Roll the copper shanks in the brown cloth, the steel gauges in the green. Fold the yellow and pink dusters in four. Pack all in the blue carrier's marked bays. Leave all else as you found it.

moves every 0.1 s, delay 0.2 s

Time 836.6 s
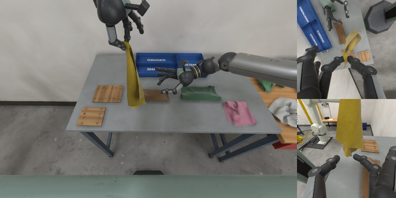C555 R519613350409534477476500597033t500474645i523602629m500525647r477602629e621556298 L482556347508598517457519412000t500510645i523423645m500494648r477422645e417483287 E500554

R497498492500508500500e510500490 L498499499499492499500
R498498492500508500500e510499489 L499499499499491499500
R498497491500508499500e511502486 L499499499499490499500
R497498490500509499500r500500501e511505486 L499500499499490499500
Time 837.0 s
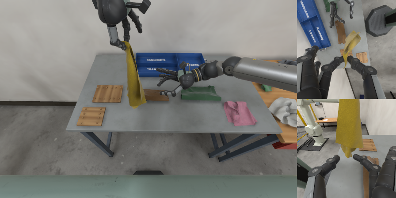C555 R518613348407535486485500599033t500474645i523602629m500525647r477602629e626557293 L482557347508598517467519408000t500510645i523423645m500494648r477422645e417484287 E500554

R497497490501510499500 L499499499499489499500
R497498490500510500500 L499499499499489499500
R497498490500510500500 L499499500499489499500
R497498490500510499500 L499499500499489499500
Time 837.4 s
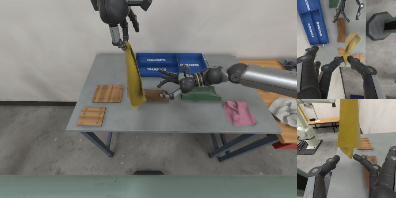C555 R517612345407536499499500600033t500474645i523602629m500525647r477603629e631557287 L482556347507598516482517403000t500510645i523423645m500494648r477422645e418485288 E500554

R497497491500509499500 L499499499499489499500
R497498491500509499500 L499499499499489499500
R497498491500509500500 L499499499499490499500
R497498491500508500500 L499499499499491499500
